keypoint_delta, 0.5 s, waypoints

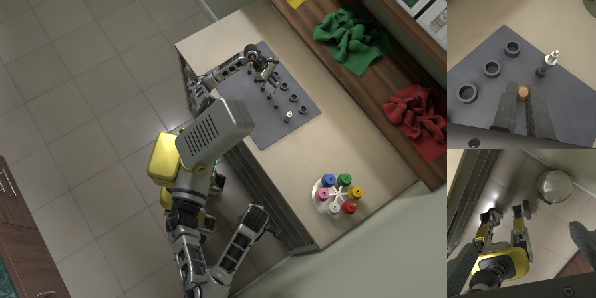R 97 1193 137, 0 100 0, -24 0 -97, 110. L 263 1480 829, 62 71 -33, -48 1 -88, 12. Base. Camera 1666, 1 95 32, 100 -1 0

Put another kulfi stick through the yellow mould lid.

R500500500 L605442349509499513497499493
